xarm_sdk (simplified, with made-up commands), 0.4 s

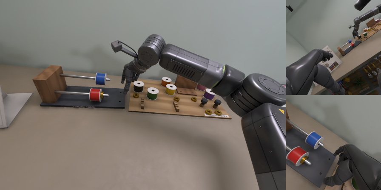R 674 -172 879, 0 27 -96, 99 -16 -5, 52, tips 15 1 125, 15 92 125, 6 43 74, -10 41 66, -22 39 59. L 200 331 1066, 45 -21 -87, -79 37 -50, 96, tips 15 12 123, 21 -106 124, 4 -106 125, -13 -107 122, -28 -104 102. Base. Head -24 20. Camera 240 -37 1171, 71 -39 -59, -39 -91 13
right.set_servo_cartesian([674.2, -172.3, 879.4, -177.3, -15.1, 80.3])
right.set_gripper_position(461)
right.move_thumb(15.0, 0.8, 124.7)
right.move_index(15.1, 92.2, 125.2)
right.move_middle(6.0, 43.5, 73.9)
right.move_ring(-9.8, 40.5, 65.5)
right.move_little(-21.5, 39.1, 59.3)
left.set_servo_cartesian([199.9, 330.7, 1066.0, -150.1, -0.1, -115.1])
left.set_gripper_position(850)
left.move_thumb(15.1, 12.0, 123.1)
left.move_index(21.1, -105.7, 124.2)
left.move_middle(4.0, -106.2, 125.3)
left.move_ring(-12.5, -106.9, 121.5)
left.move_little(-28.1, -104.4, 102.2)
base.move(0.0, 0.0, 0.0)
head.move(-24.1, 19.7)

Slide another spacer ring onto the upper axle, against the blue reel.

right.set_servo_cartesian([674.7, -191.6, 876.0, -179.6, 2.3, 86.4])
right.set_gripper_position(463)
right.move_thumb(15.1, 0.1, 124.7)
right.move_index(15.1, 92.7, 125.1)
right.move_middle(5.8, 43.3, 73.7)
right.move_ring(-9.9, 40.5, 65.4)
right.move_little(-21.3, 39.1, 59.4)
left.set_servo_cartesian([200.1, 330.4, 1066.3, -150.0, -0.1, -115.1])
base.move(0.1, 0.0, 0.0)
